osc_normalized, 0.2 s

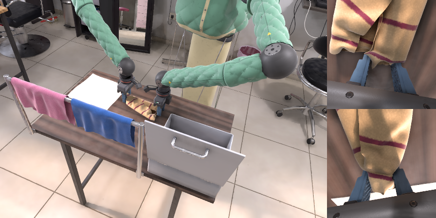R 618 -97 773, 0 0 -100, 97 23 0, 33. L 569 104 773, -1 0 -100, -97 -23 1, 35. Camera 1330 587 1653, -62 -38 -69, -60 80 10

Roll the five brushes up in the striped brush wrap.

[-0.001, 0.001, -0.004, 0.000, 0.000, 0.000, 0.24, 0.000, 0.000, 0.000, 0.000, 0.000, 0.000, 0.37]
